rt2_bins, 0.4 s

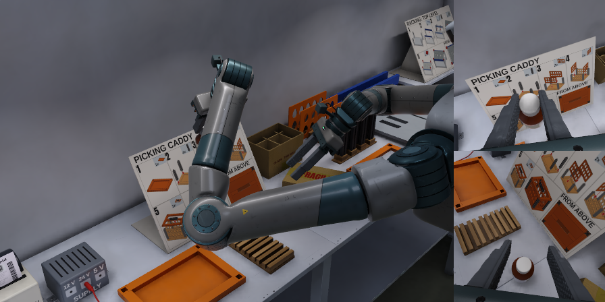R 505 56 185, 46 48 -75, 72 -69 0, 62. L 653 271 363, 62 -20 -76, -30 -95 0, 33. Base. Camera -241 1135 985, 60 -63 -49, -74 -67 -3

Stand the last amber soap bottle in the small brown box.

0 128 128 124 128 128 128 131 130 39 119 129 128 110 254 128 128 128
